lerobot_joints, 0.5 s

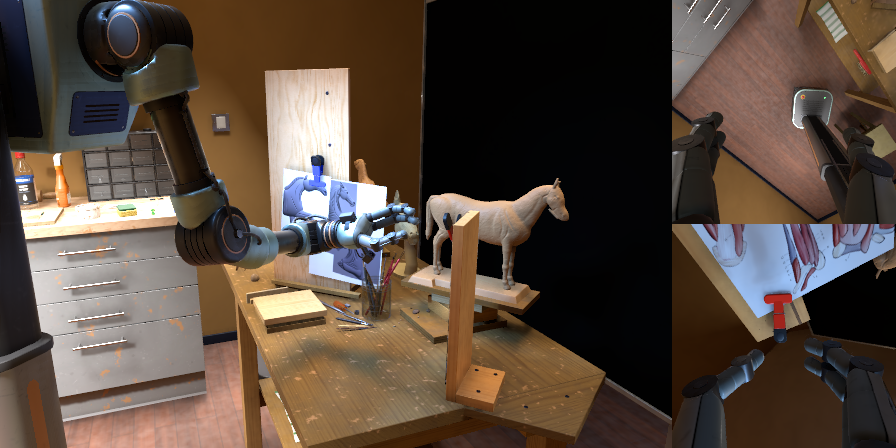R joints 1 12 80 -91 -97 32, 385 -545 1090, -11 -96 24, 92 -1 38, 44, tips 0 -31 145, 12 30 147, -12 30 147. L joints 14 125 138 -55 76 -51, 315 327 1319, 0 0 -100, 0 -100 0, 126, tips 0 75 145, 12 -74 147, -12 -74 147. Torso joints 881. Camera -561 -846 1353, 87 42 -25, 43 -90 -1
{"right_j1.pos": 0.6, "right_j2.pos": 11.6, "right_j3.pos": 79.6, "right_j4.pos": -91.2, "right_j5.pos": -96.5, "right_j6.pos": 31.6, "right_grip.pos": 35, "right_thumb_x.pos": 0.0, "right_thumb_y.pos": -31.1, "right_thumb_z.pos": 145.2, "right_index_x.pos": 11.5, "right_index_y.pos": 30.1, "right_index_z.pos": 146.5, "right_middle_x.pos": -11.5, "right_middle_y.pos": 30.1, "right_middle_z.pos": 146.5, "left_j1.pos": 13.8, "left_j2.pos": 125.1, "left_j3.pos": 137.6, "left_j4.pos": -55.2, "left_j5.pos": 75.5, "left_j6.pos": -51.4, "left_grip.pos": 100, "left_thumb_x.pos": 0.0, "left_thumb_y.pos": 75.2, "left_thumb_z.pos": 145.4, "left_index_x.pos": 11.5, "left_index_y.pos": -74.1, "left_index_z.pos": 146.5, "left_middle_x.pos": -11.5, "left_middle_y.pos": -74.1, "left_middle_z.pos": 146.5, "t1.pos": 880.7}

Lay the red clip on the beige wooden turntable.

{"right_j1.pos": 1.2, "right_j2.pos": 11.3, "right_j3.pos": 78.0, "right_j4.pos": -91.4, "right_j5.pos": -97.4, "right_j6.pos": 33.1, "right_grip.pos": 36, "right_thumb_x.pos": 0.0, "right_thumb_y.pos": -31.9, "right_thumb_z.pos": 145.1, "right_index_x.pos": 11.5, "right_index_y.pos": 30.4, "right_index_z.pos": 146.2, "right_middle_x.pos": -11.5, "right_middle_y.pos": 30.4, "right_middle_z.pos": 146.2, "left_j1.pos": 13.8, "left_j2.pos": 125.1, "left_j3.pos": 137.6, "left_j4.pos": -55.2, "left_j5.pos": 75.6, "left_j6.pos": -51.4, "left_grip.pos": 100, "left_thumb_x.pos": 0.0, "left_thumb_y.pos": 75.2, "left_thumb_z.pos": 145.4, "left_index_x.pos": 11.5, "left_index_y.pos": -74.1, "left_index_z.pos": 146.5, "left_middle_x.pos": -11.5, "left_middle_y.pos": -74.1, "left_middle_z.pos": 146.5, "t1.pos": 880.7}
